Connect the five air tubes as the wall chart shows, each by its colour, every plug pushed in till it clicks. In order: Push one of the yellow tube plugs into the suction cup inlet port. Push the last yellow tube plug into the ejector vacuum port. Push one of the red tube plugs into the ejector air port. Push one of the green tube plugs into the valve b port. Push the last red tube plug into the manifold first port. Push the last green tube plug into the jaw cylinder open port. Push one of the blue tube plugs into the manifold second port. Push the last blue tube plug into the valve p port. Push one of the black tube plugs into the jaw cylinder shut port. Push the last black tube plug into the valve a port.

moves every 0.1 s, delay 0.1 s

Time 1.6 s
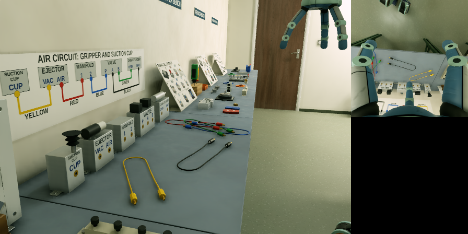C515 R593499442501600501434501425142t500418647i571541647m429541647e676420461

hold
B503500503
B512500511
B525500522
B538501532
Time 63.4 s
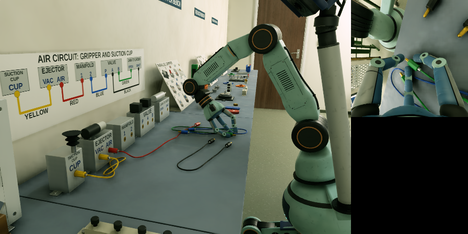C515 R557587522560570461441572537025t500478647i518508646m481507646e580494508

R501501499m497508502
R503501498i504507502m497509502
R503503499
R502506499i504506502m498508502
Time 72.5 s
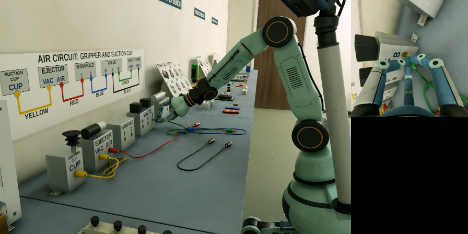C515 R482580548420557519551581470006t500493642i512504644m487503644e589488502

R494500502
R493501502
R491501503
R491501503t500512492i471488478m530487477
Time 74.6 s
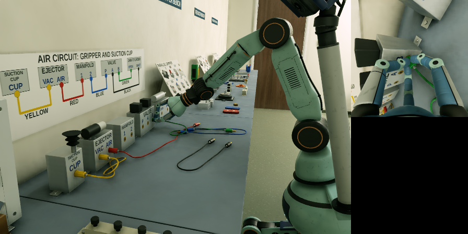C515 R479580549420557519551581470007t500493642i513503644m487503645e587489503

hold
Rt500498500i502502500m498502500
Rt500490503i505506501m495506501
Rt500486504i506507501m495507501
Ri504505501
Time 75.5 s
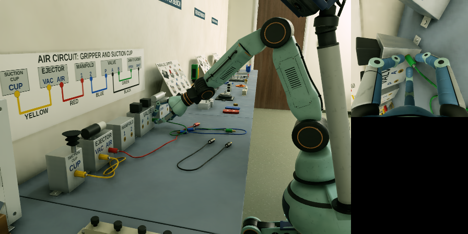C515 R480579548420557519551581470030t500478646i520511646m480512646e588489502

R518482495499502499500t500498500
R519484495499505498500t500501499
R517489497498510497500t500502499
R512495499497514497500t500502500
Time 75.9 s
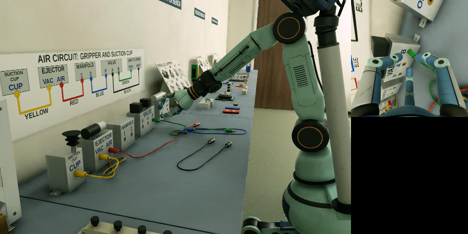C515 R489572547424560524550579464032t500475647i520511646m479512647e599485496

R509500499496514496500
R509502499496514496500
R508501500496515497500
R511501500496520497500
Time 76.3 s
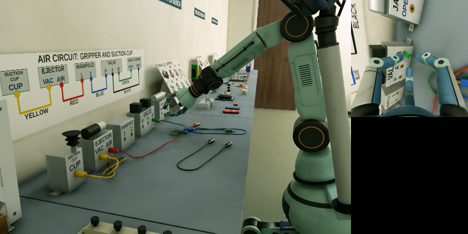C515 R492572547432565535546574451031t500476647i520511646m479512647e602484495

R514501500495525496500
R515501500495528495500
R515502500495529495500
R514502500496530495500
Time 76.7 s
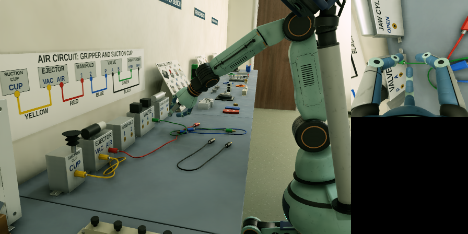C515 R499572548452571553527569432031t500476647i520512646m479512647e602484495

R514502500497531494500
R514502501499532494500
R514503501500533493500
R514503501501534493500
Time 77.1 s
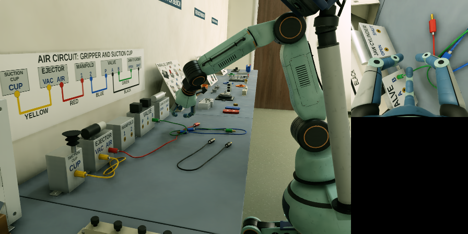C515 R507572549492575566493566425031t500476647i520512646m479512647e590487497

R513503501502533493500
R513503502503533492500
R512505502504532492500
R509508502504526493500
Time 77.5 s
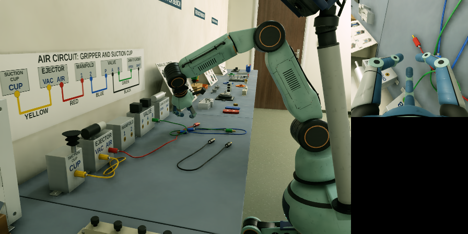C515 R514573549532570564465571439031t500476647i520512646m479512647e574495499

R506511501503519494500
R504515501502511496500
R502518501501505498500
R501513501
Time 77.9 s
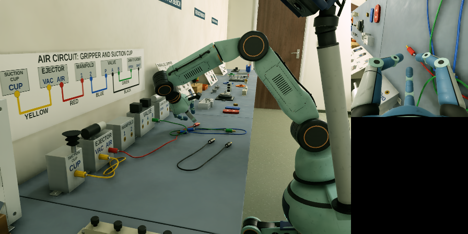C515 R517578549547566559459575448031t500476647i520512646m479512647e567501501

R500507500
R500503500
hold
R500501500
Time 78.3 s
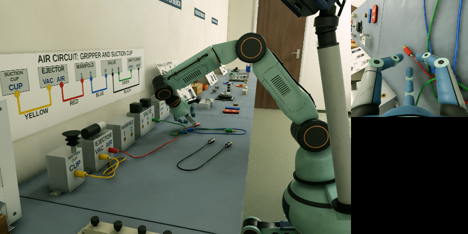C515 R517581549548566559459575449031t500476647i520512646m479512647e565502501

hold
R500500500
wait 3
R501501501t500503499i498499499m503498499
R503503503t500507498i494496498m507496497
R507505508t500502499i498499499m502499499
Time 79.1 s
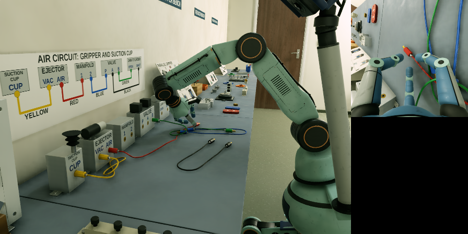C515 R517581550547566559459575449028t500478646i519511646m481511646e565502501

R510508512t500504499i495497499m505498499
R512510514500501500500t500497501i502502502m497502502
R511511514
R508510509t500497501i503502501
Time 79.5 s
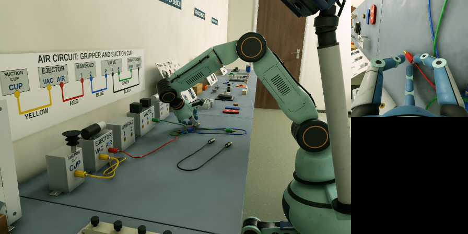C515 R522585555548566558459575449023t500480646i517510646m483510646e566501503

R504507504
R502506502
R501505502500500500500
R501504501t500502499i499502500m502502500
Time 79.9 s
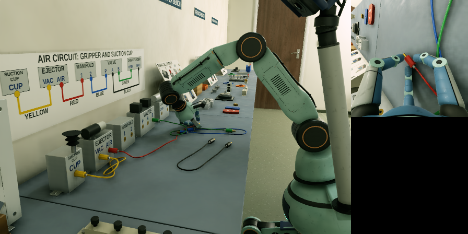C515 R523587557548566558458575449023t500478646i517507645m482507645e566501504

R501504501t500510496i490497496m511497496
Rt500518492i480492490m521492489
Rt500521489i475489484m525489483
Rt500511494i480492488m520493487
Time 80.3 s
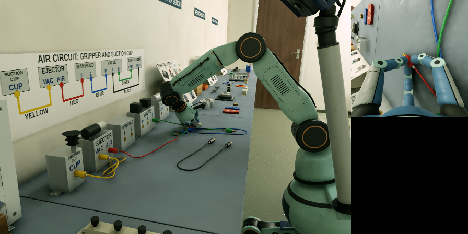C515 R523588557548566558458575449009t500488642i513504643m487503643e566502504

Rt500504498i487497494m513496493
Rt500510494i479493487m521492486
Rt500513493i476491485m524491484
Ri476491483m525491483
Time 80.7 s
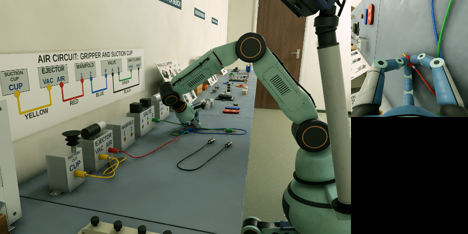C515 R523588557548566558458576449008t500489642i512503643m487503643e566502504

R499502499t500513492i476491484
hold
hold
R500498500i475491483
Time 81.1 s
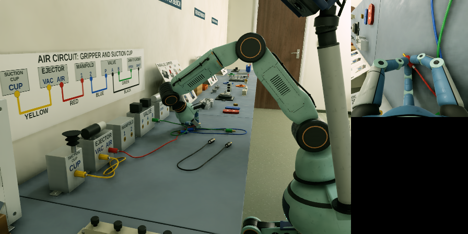C515 R523588557548565558458576450008t500489642i512503643m488503643e566502504

R500493500t500513492m526490482
R500482500t500512493i474491482
R500472499t500511494m526490481
R503467496t500510494
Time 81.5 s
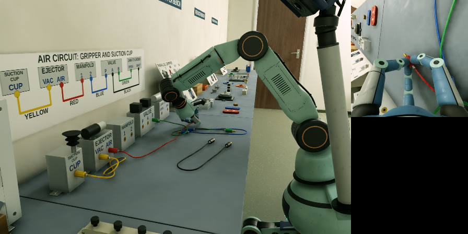C515 R523582557548566558458575449007t500491641i512503643m488503643e567500503

R507466492500501500500i474491482
R513475485500502499500m527491481
R519485478501502498500
R524491472501502498500
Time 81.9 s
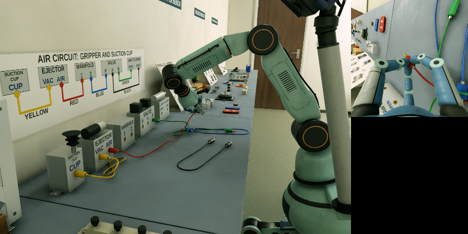C515 R528570552549565558458576450007t500491641i512503643m488503643e574495501

R528493468501502499500t500510495i473492482
R530494465501501499500t500509495i473492481
R530495464501501498500
R529495466501500498500m528491480
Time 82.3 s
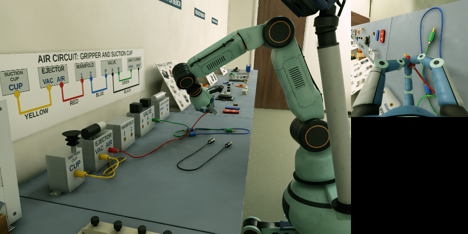C515 R540567537551563559459577452007t500492641i512504643m488503643e585490497

R527495469501499499500
R522496475500498499500i472492481
R515498482
R509499489500499500500
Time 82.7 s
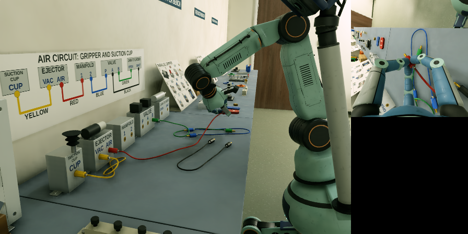C515 R550565525550562561461579452007t500492641i512504643m488503643e595486495

R505499494i472492480m528492480
hold
Rt500508496
hold
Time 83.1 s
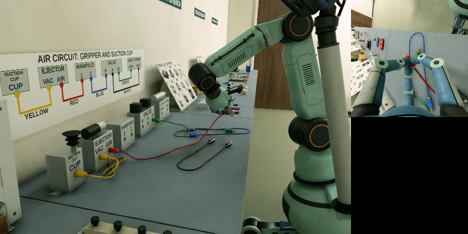C515 R552565523549562562461579452007t500492641i512504643m488504643e598485495

Rm529492479
hold
R498500499499499500500
R497500498499497501500t500507496i471492479
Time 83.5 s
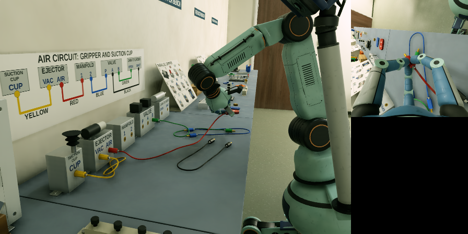C515 R552565523549562561461579452007t500492641i512504643m488504643e598485495

R490500493499489503500
R482500487498479505500
R472501480496470507500
R463501475495462509500
